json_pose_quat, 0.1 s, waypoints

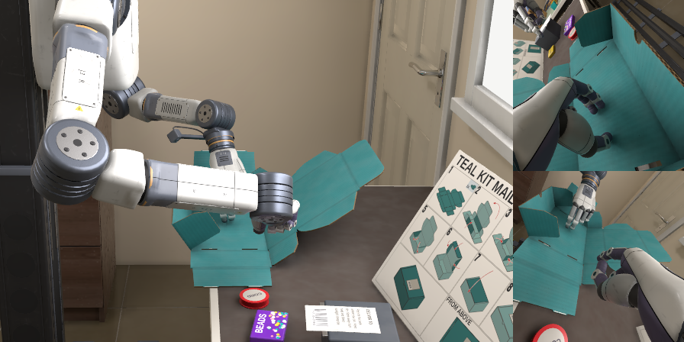R 383 -288 94, 5 30 -95, 17 94 30, 0, tips 33 78 94, 29 110 121, 5 40 64, -10 38 59, -22 37 54. L 322 27 18, 15 -2 -99, -9 100 -4, 38, tips 14 -20 124, 23 -74 126, 6 -72 125, -10 -41 62, -22 -40 56. Base. Camera 240 -1583 720, 9 93 -35, 100 -8 3
{"right": {"position": [0.383, -0.288, 0.094], "rotation": [0.012, 0.089, 0.984, 0.151], "gripper": 0.000, "thumb": [0.033, 0.078, 0.094], "index": [0.029, 0.110, 0.121], "middle": [0.005, 0.040, 0.064], "ring": [-0.010, 0.038, 0.059], "little": [-0.022, 0.037, 0.054]}, "left": {"position": [0.322, 0.027, 0.018], "rotation": [0.073, -0.046, 0.996, -0.015], "gripper": 0.038, "thumb": [0.014, -0.020, 0.124], "index": [0.023, -0.074, 0.126], "middle": [0.006, -0.072, 0.125], "ring": [-0.010, -0.041, 0.062], "little": [-0.022, -0.040, 0.056]}, "base": [0.000, 0.000, 0.000]}

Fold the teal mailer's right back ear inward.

{"right": {"position": [0.433, -0.303, 0.061], "rotation": [0.014, 0.089, 0.980, 0.179], "thumb": [0.033, 0.078, 0.095], "middle": [0.005, 0.040, 0.065], "ring": [-0.010, 0.037, 0.060]}, "left": {"position": [0.322, 0.029, 0.006], "rotation": [0.070, -0.044, 0.996, -0.016], "gripper": 0.036, "thumb": [0.015, -0.023, 0.124], "index": [0.023, -0.073, 0.125], "middle": [0.006, -0.073, 0.126], "little": [-0.021, -0.040, 0.057]}}
